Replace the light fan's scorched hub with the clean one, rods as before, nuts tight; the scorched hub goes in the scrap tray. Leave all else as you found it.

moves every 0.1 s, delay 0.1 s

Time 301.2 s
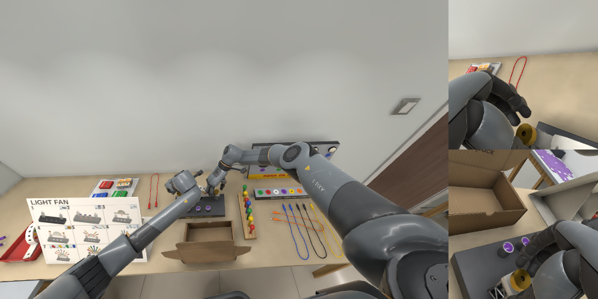C542 R491667361500600500420500440035t517520623i526573624m506570624r487540567e552574319 L443668358500600500582500443037t517480623i526427625m506427625r487459566e420615263

Rt500503500i500498500m500500501 Lt500497500i500504500m500504500
Rt500509500i499492500m500493500 Lt500491500i499510500m500509500
R497501500t500512500i499489500m500490500 Lt500488500i499511500m500511500
Rm500495500 Lt500497499i500502499m500502499
Rt500498500i500496500m500496500 Lt500491498i500504498m500504498r500500498
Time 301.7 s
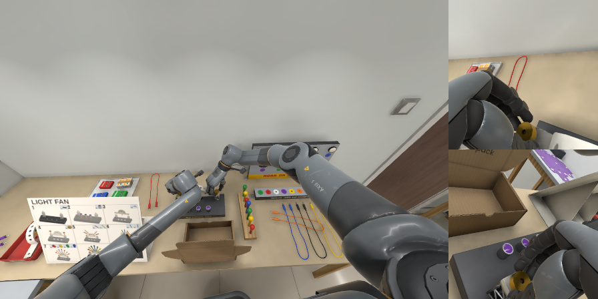C542 R491667361500600500420500440020t517528624i525565625m506564625r487540567e552574319 L443668358500600500582500442021t517473624i525435625m506435625r487459566e420615263

Rt501503498i500499499m500499499 Lt501484495i499507497m500506497r500500497
Rt501512496i500496498m500495497r500500497 Lt502480494i499509498m500509497
Rt502521494i499492497m500492496 Lr500500497
R501500499500505500500r500500497 L499499500500506500500i499509498m500508497r500500497
R500500499500527499500i499491497r500500497 L499500501500527500500
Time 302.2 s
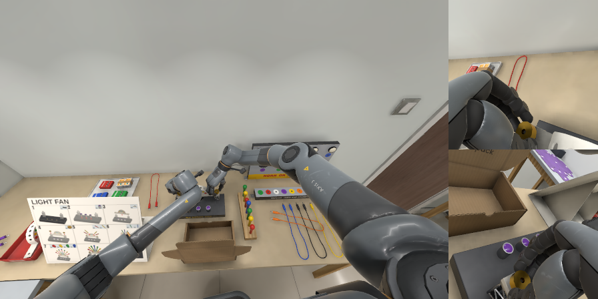C542 R491668361500600500418500443017t517530623i525564624m506563624r487540564e553574319 L443668358500600500580500440017t517470623i525437624m506437624r487459562e419614263

R499499498501548499500m500492497r500500497 L499500501501548499500r500500497
R498498498501558500500i499491498r500500497 L499500500501558499500t502481494i499507498e449477482
R498499499500559501500r500500497 L499501500500559499500
R498498499500558501500 L499501500500558499500r500499498
R498498499500555500500m500491497r500501497 L499501501500556498500
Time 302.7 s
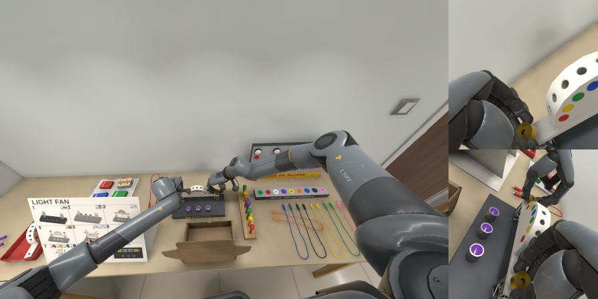C542 R490668361500600500408500538017t515529623i525563624m506563624r487540560e570563320 L443668357499600500493500400017t517471623i525437624m506437623r487459559e396603257

R498498499500547500500 L499500501500548498500
R499498500501538500500 L498500501500539499500m500506498r500499499
R499498500501534499500t505518494r500501499 L498500501500534499500
R499498500500533499500e488503502 L498500501500533499500
R499498500500533499500 L498501501500533500500
